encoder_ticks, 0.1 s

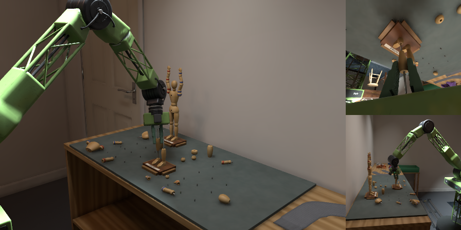R joints -7 44 98 -24 56 -38, 837 13 959, -20 -36 -91, 87 -49 0, 20. Torso joints 662. Base. Camera -25 -1042 1487, 64 71 -28, 75 -67 1
1970,2544,3163,1780,2681,1620,20,662,0,0,2048

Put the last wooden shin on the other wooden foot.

1970,2563,3171,1773,2654,1633,0,662,0,0,2048
